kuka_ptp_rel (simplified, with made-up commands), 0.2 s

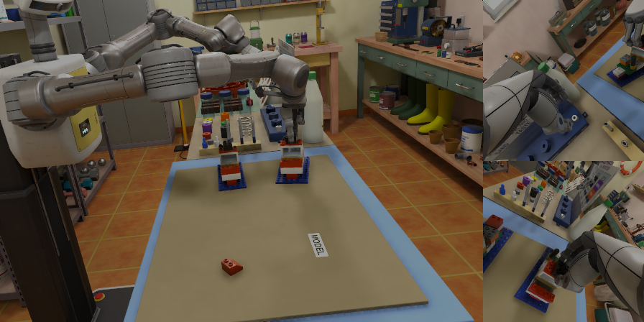R joints 91 44 -83 79 119 -50 -34, 732 -56 135, 0 0 -100, 21 98 0, 26, tips 15 29 134, 25 72 135, 6 71 135, -11 47 60. L joints 97 77 -92 115 74 -52 55, 684 273 228, 0 0 -100, -98 21 0, 44, tips 14 -21 134, 26 -81 135, 7 -81 135, -11 -44 71. Torso joints 678. Base. Camera 575 -1170 520, 0 93 -37, 99 -4 -9

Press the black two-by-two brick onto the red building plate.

R: PTP_REL {A1 0.12, A2 0.11, A3 0.06, A4 0.13, A5 0.00, A6 -0.08, A7 0.12}
R: GRIP(26.7)
R: SET_thumb({thumb_x -1.0, thumb_y -11.5, thumb_z 3.5})
R: SET_index({index_x 0.5, index_y 7.2, index_z 1.6})
R: SET_middle({middle_x -0.7, middle_y 6.7, middle_z 2.3})
L: PTP_REL {A1 0.02, A2 0.05, A3 0.01, A4 0.09, A5 -0.03, A6 -0.02, A7 0.05}
L: GRIP(43.9)
